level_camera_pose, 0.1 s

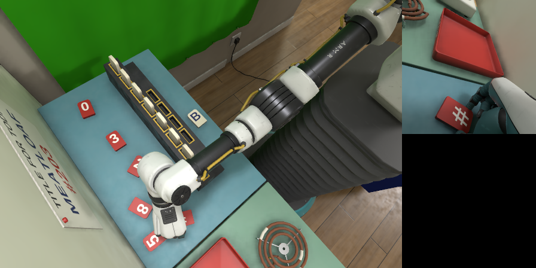R 11 724 28, 4 100 1, 26 0 -97, 22, tips 15 20 124, 15 71 125, 7 43 74, -10 41 65, -21 39 59. Base. Camera 738, 10 92 38, 99 -11 0
R503681257504600501526500403022t500500500i500500500m500500500r500500500l500500500 B500500500

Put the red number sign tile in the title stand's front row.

R503680257504600501526500403006t501513498i501490498m500500497r500500497l501500497
